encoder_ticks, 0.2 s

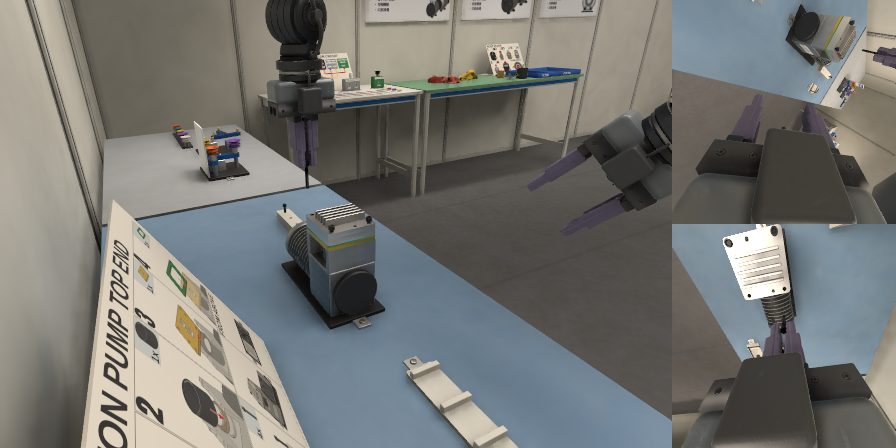R joints 87 23 -109 111 -72 -9 109, 383 -83 245, 0 0 -100, 92 -38 0, 9. L joints 53 85 -92 116 -36 22 115, 300 283 227, 0 -71 -71, 0 -71 71, 58. Torso joints 655. Base. Camera 854 408 434, -67 -61 -42, -66 75 -3
3039,2311,810,3307,1226,1940,3289,9,2646,3015,1001,3367,1641,2300,3361,58,655,0,0,2048

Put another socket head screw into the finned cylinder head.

3028,2259,814,3235,1232,1950,3271,0,2646,3016,1001,3368,1641,2300,3361,58,655,0,0,2048
